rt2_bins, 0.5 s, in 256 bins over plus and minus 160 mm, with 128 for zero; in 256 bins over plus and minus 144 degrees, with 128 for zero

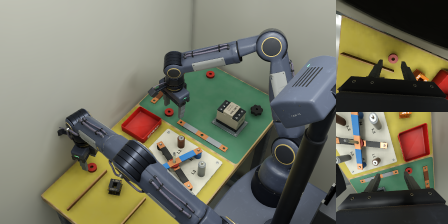R 492 -128 146, -1 1 -100, 98 -19 -1, 67. L 625 188 60, 0 0 -100, 31 -95 0, 52. Base. Camera -159 708 1458, 39 -48 -78, -78 -63 -1

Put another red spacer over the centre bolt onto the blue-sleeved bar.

0 188 53 127 128 128 135 100 128 128 126 128 128 128 135 128 128 128
